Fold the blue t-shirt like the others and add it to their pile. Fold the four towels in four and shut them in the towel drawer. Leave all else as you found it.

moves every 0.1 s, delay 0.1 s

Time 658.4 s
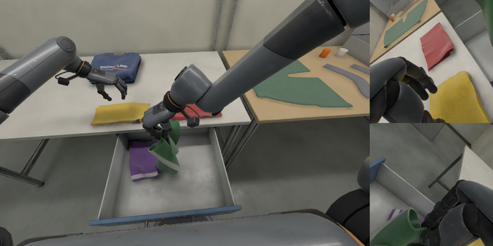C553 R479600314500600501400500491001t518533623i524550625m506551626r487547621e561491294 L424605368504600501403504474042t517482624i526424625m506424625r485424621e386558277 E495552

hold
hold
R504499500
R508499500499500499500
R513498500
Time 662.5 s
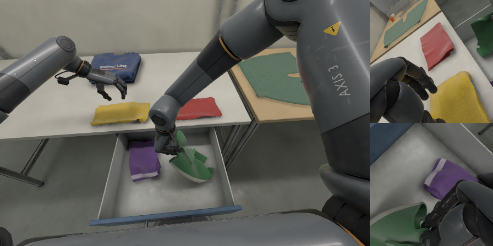C553 R489631313555583505417556492001t517531623i524549625m506550625r487547621e537511307 L424605368504600501403504474042t517482624i526424625m506424625r485424621e386558277 E495552

R483514498500500498500
R483514498
R484513498500500499500
R485512498501500499500
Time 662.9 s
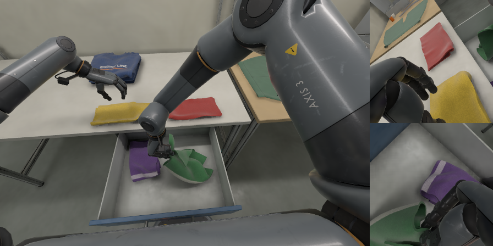C553 R482637312557582505419558492001t517531624i524549625m506550625r487547621e528517307 L424605368504600501403504474042t517482624i526424625m506424625r485424621e386558277 E495552

R486511498501500499500
R489509498500500499500
R492506499
R496503500
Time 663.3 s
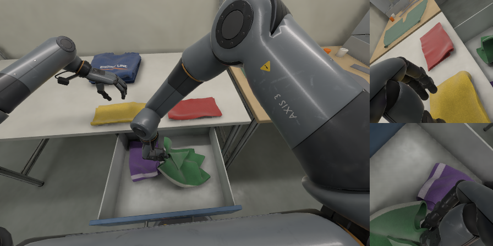C553 R477641312559581505420559492001t517531624i524549625m506550625r487547621e523522307 L424605368504600501403504474042t517482624i526424625m506424625r485424621e386558277 E495552

hold
hold
hold
hold
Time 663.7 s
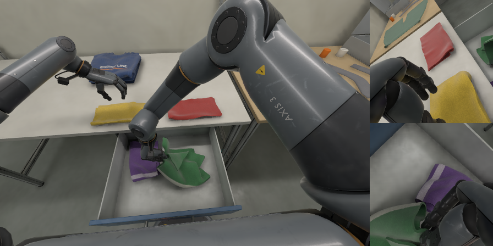C553 R476642312559581505420559492001t517531624i524549625m506550625r487547621e523522307 L424605368504600501403504474042t517482624i526424625m506424625r485424621e386558277 E495552

hold
hold
hold
hold
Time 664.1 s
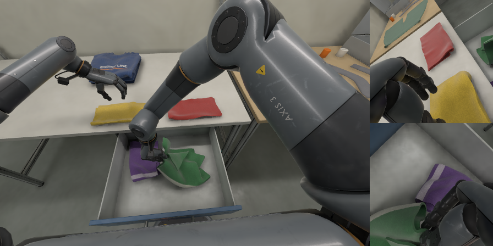C553 R476642312559581505420559492001t517531624i524549625m506550625r487547621e523522307 L424605368504600501403504474042t517482624i526424625m506424625r485424621e386558277 E495552

hold
hold
R497500500
R493500499
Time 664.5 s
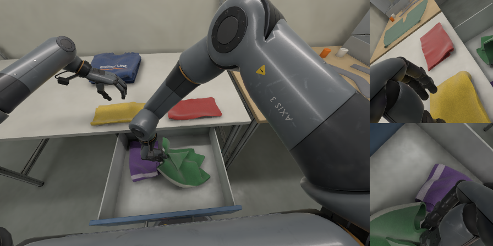C553 R476642312559581505420559492001t517531624i524549625m506550625r487547621e522522307 L424605368504600501403504474042t517482624i526424625m506424625r485424621e386558277 E495552

R489500499500500501500
R487500499500500502500
R484501498500500502500
R483501498501500502500
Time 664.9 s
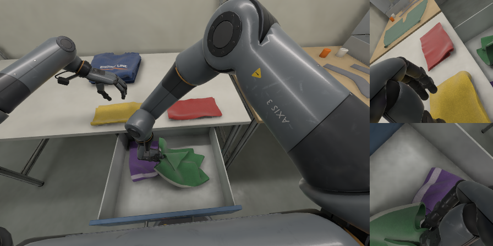C553 R471642312557582505418557492001t517531624i524549625m506550625r487547621e520524306 L424605368504600501403504474042t517482624i526424625m506424625r485424621e386558277 E495552

R482501499501500503500
R481502498500500503500
R482502498500500503500
R482503498500500503500
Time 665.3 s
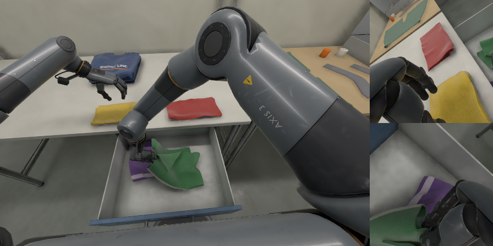C553 R462643311554584505416554493001t517531623i524549625m506550625r487547621e517527305 L424605368504600501403504474042t517482624i526424625m506424625r485424621e386558277 E495552

R483504498500500503500
R483505498500500503500
R484504499500500504500
R486504498
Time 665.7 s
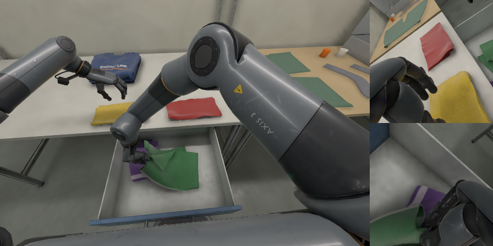C553 R455645310550587505414550493001t517532623i524549625m506550626r487547621e514531305 L424605368504600501403504474042t517482624i526424625m506424625r485424621e386558277 E495552

R489504499499500502500
R492503499500500502500e502509503
R496501499
R499500500500500501500
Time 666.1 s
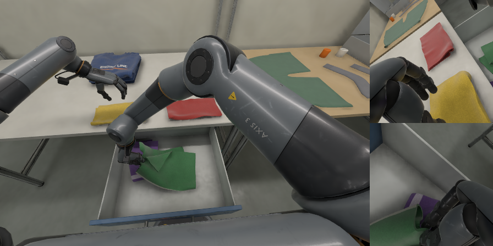C553 R450647310547588505412547492001t517532623i524549625m506550626r487547621e514535305 L424605368504600501403504474042t517482624i526424625m506424625r485424621e386558277 E495552

hold
hold
hold
hold
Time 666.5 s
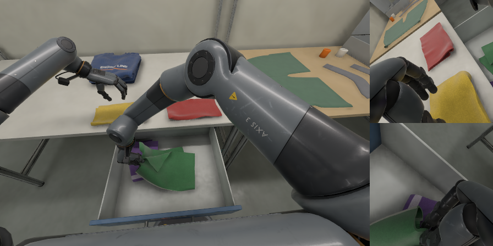C553 R450647310547588505412547492001t517532623i524549625m506550626r487547621e514535305 L424605368504600501403504474042t517482624i526424625m506424625r485424621e386558277 E495552

hold
hold
R498499500
R496499500500500501500
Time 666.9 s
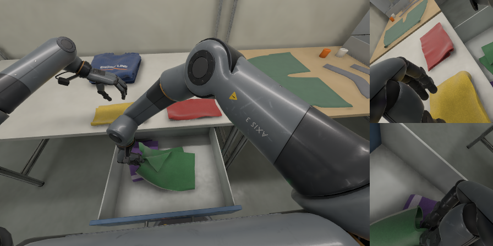C553 R450647310547588505412547492001t517532623i524549625m506550626r487547621e514535305 L424605368504600501403504474042t517482624i526424625m506424625r485424621e386558277 E495552

R493499499499500503500e505507504
R491499499499500504500e506509505
R490499500500500505500
R488499500500500505500
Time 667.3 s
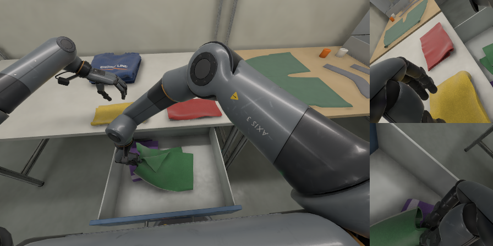C553 R446647309542590504410543492001t517532623i524549625m506550626r487547621e515538306 L424605368504600501403504474042t517482624i526424625m506424625r485424621e386558276 E495552

R487498499499500505500
R488498498499500505500
R489499499500500505500
R490499499500500504500
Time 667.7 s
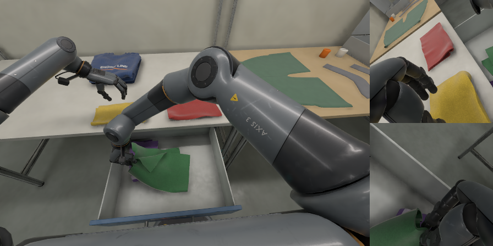C553 R441646309536593503407536492001t517532623i524549625m506551626r487547621e515540307 L424605368504600501403504474042t517482624i526424625m506424625r485424621e386558277 E495552

R492499499499500504500
R495500499
R498500499500499501500
hold
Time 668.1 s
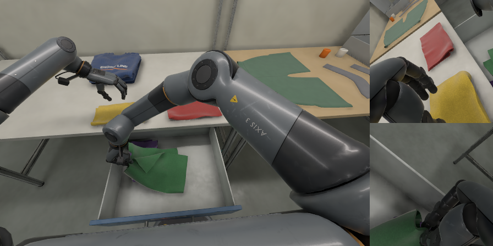C553 R438646309532595502406532491001t517532623i524550625m506551626r487547621e515542307 L424605368504600501403504474042t517482624i526424625m506424625r485424621e386558277 E495552

hold
hold
hold
R502494500
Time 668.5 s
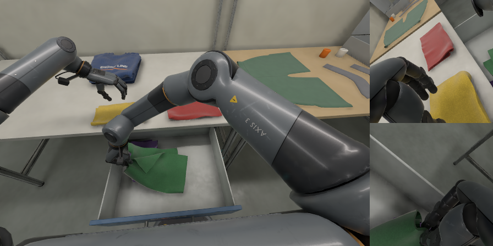C553 R438646309531595503406531491001t517532623i524550625m506551626r487547621e515541307 L424605368504600501403504474042t517482624i526424625m506424625r485424621e386558277 E495552

R505488500500500501500
R508482501
R511477501500500502500
R515474501
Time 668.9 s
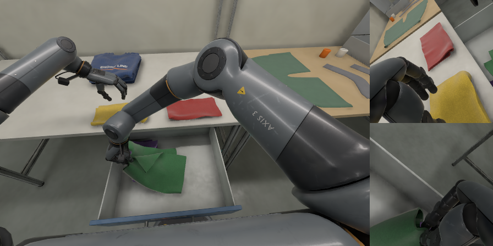C553 R441639309529596503405529491001t517532623i524550625m506551626r487547621e520534309 L424605368504600501403504474042t517482624i526424625m506424625r485424621e386558277 E495552

R517472501500501501500
R518472501500501502500
R519473501499500503500
R521474501499500503500
